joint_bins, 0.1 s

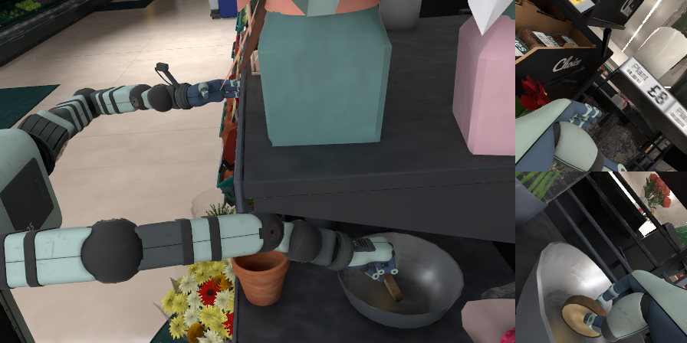R joints 96 8 58 39 21 6 -55, 778 -103 62, 42 6 -91, 89 15 42, 2, tips 13 29 104, 13 49 105, 5 38 53, -8 36 47. L joints 144 97 46 130 4 14 4, 489 269 304, 52 -84 14, -85 -52 -2, 81, tips 13 10 103, 18 -89 104, 3 -89 105, -11 -90 102. Torso joints 712. Camera 578 -722 648, -3 87 -49, 100 -1 -7

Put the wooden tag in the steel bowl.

128 128 128 129 128 129 128 9 128 126 128 128 130 128 128 128 128 128 128 128 128 128 128 128 128 128 128 255 128 128 128 128 128 128 128 128 128 128 128 128 128
